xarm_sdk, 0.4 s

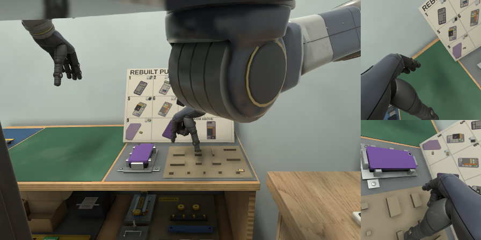R 507 -141 57, -1 0 -100, 69 72 0, 65, tips 15 -8 124, 15 101 125, 6 44 75, -10 40 66, -21 39 59. L 490 190 271, 0 0 -100, -100 0 0, 96, tips 15 12 123, 21 -106 124, 4 -106 125, -13 -107 122, -28 -104 102. Base. Camera -192 -174 362, 95 6 -31, 5 -100 -3
right.set_servo_cartesian([506.8, -141.1, 56.9, -179.7, -0.2, 136.3])
right.set_gripper_position(577)
right.move_thumb(15.0, -7.7, 124.1)
right.move_index(15.2, 101.3, 125.1)
right.move_middle(6.1, 43.6, 74.6)
right.move_ring(-10.2, 40.1, 66.5)
right.move_little(-21.5, 39.2, 59.5)
left.set_servo_cartesian([489.7, 189.9, 270.8, 179.9, 0.0, -90.0])
left.set_gripper_position(850)
left.move_thumb(15.1, 12.0, 123.1)
left.move_index(21.1, -105.7, 124.2)
left.move_middle(4.0, -106.2, 125.3)
left.move_ring(-12.5, -106.9, 121.6)
left.move_little(-28.1, -104.4, 102.2)
base.move(0.0, 0.0, 0.0)

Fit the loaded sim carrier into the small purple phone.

right.set_servo_cartesian([491.7, -177.7, 54.6, -180.6, -0.4, 144.9])
right.set_gripper_position(339)
right.move_thumb(15.5, 14.1, 109.8)
right.move_index(15.3, 86.2, 119.7)
right.move_middle(6.2, 42.8, 75.0)
right.move_ring(-10.5, 39.7, 67.2)
right.move_little(-21.2, 39.3, 59.5)
left.set_servo_cartesian([489.5, 189.5, 270.8, 179.9, 0.1, -90.0])
base.move(-0.1, -0.1, 0.0)
